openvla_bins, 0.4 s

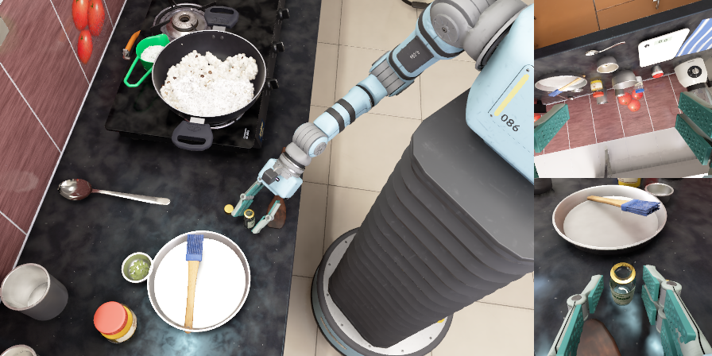R -40 93 1049, -59 77 25, -70 -64 31, 49. L 194 445 651, -88 12 46, -25 72 -65, 120. Camera 999, 4 -48 -88

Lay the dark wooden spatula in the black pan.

148 99 124 100 141 125 103 128 128 128 128 128 128 255
